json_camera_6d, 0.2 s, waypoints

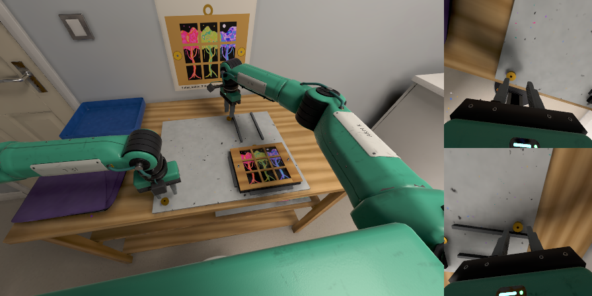R 36 -177 814, -1 66 75, -47 -66 58, 38. L -175 140 519, -1 66 75, 95 -23 21, 38. Base. Head -10 49. Camera 555, 0 -66 -75
{"right": {"position": [0.036, -0.177, 0.814], "rotation": [-0.881, 0.348, -0.320, -0.473, -0.664, 0.580], "gripper": 0.038}, "left": {"position": [-0.175, 0.140, 0.519], "rotation": [-0.310, -0.720, 0.621, 0.951, -0.228, 0.210], "gripper": 0.038}, "base": [0.000, 0.000, 0.000], "head": [-0.168, 0.850]}

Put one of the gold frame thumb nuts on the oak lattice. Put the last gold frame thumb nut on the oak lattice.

{"right": {"position": [0.036, -0.177, 0.814], "rotation": [-0.878, 0.355, -0.322, -0.479, -0.660, 0.579], "gripper": 0.038}, "left": {"position": [-0.193, 0.154, 0.524], "rotation": [-0.393, -0.695, 0.602, 0.919, -0.284, 0.272], "gripper": 0.038}, "base": [0.000, 0.000, 0.000], "head": [-0.171, 0.851]}
